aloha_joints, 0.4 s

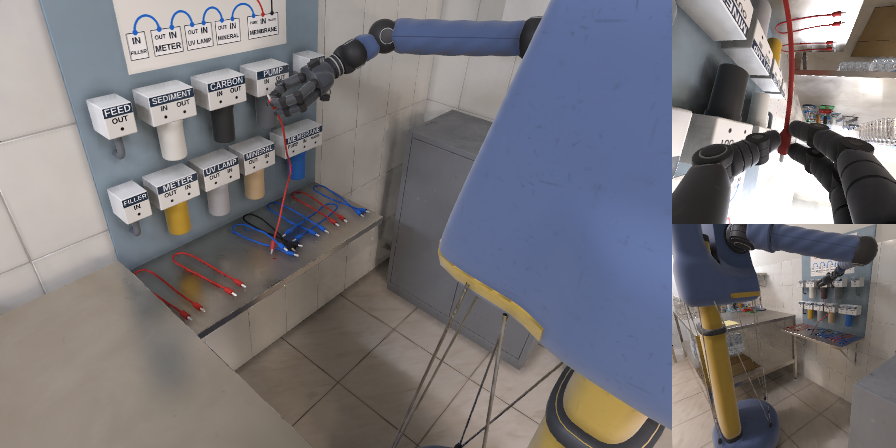R joints 70 50 -78 104 -30 18 -29, 820 -21 1213, 18 91 -39, -98 15 -9, 8, tips 0 -15 176, 15 15 178, -15 16 178. Torso joints 898. Base. Camera -124 678 1644, 58 -58 -57, -69 -73 4
[1.216, 0.868, -1.354, 1.807, -0.519, 0.316, -0.512, 0.05, 0.000, -0.015, 0.176, 0.015, 0.015, 0.178, -0.015, 0.016, 0.178, 0.898, 0.000, 0.000, 0.000]

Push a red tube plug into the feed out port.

[1.212, 0.871, -1.350, 1.807, -0.513, 0.323, -0.512, 0.00, 0.000, -0.006, 0.173, 0.015, 0.007, 0.174, -0.015, 0.008, 0.175, 0.898, 0.000, 0.000, 0.000]
